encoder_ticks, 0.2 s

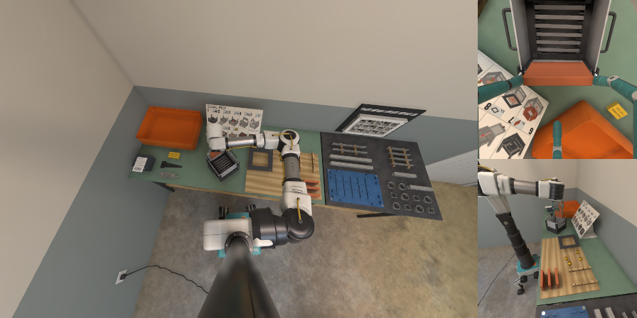R joints 79 15 -93 106 65 -79 -1, 549 133 1005, 22 15 -96, -9 99 14, 106, tips 0 -65 199, 57 35 200, -40 23 200. Torso joints 474. Base. Camera 37 -8 1975, 39 -2 -92, -7 -100 0
2949,2215,995,3253,2784,1143,2036,106,0,-65,199,57,35,200,-40,23,200,474,0,0,2048

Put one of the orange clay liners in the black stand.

2926,2222,979,3257,2741,1166,2051,91,0,-52,200,43,18,200,-40,23,200,474,0,0,2048
